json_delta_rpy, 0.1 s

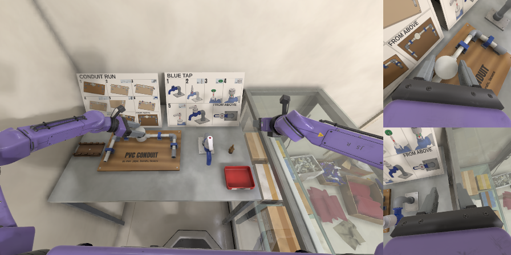R 560 -288 189, 68 2 -73, 3 -100 0, 46. L 608 286 66, 37 -60 -71, -85 -53 0, 56. Base. Camera 127 2 678, 64 2 -77, 2 -100 0

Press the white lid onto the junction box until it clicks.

{"left": {"position": {"x": 0.2, "y": 0.2, "z": -1.4}, "grip": 0.49}}
